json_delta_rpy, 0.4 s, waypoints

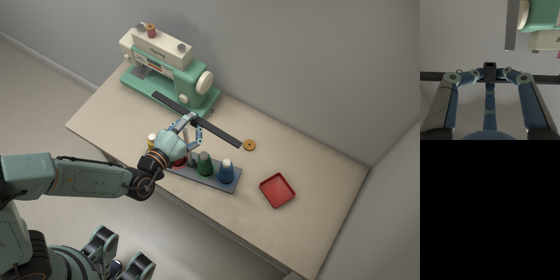R 513 -159 328, 99 -1 -15, 9 86 50, 14, tips 0 -19 145, 14 9 145, -8 5 145. Base. Camera 115 -512 1230, 36 28 -89, 56 -83 -3

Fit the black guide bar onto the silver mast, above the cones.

{"arm": {"position": {"x": -23.7, "y": 27.2, "z": -17.7}, "rotation": {"roll": -0.2, "pitch": -8.2, "yaw": 13.3}, "grip": 0.00, "thumb": {"thumb_x": 0.0, "thumb_y": 21.6, "thumb_z": -11.8}, "index": {"index_x": -28.0, "index_y": -17.0, "index_z": -21.0}, "middle": {"middle_x": 24.9, "middle_y": -13.2, "middle_z": -19.0}}, "base": {"forward": 0.1, "left": -0.1, "turn_left": 0.0}}
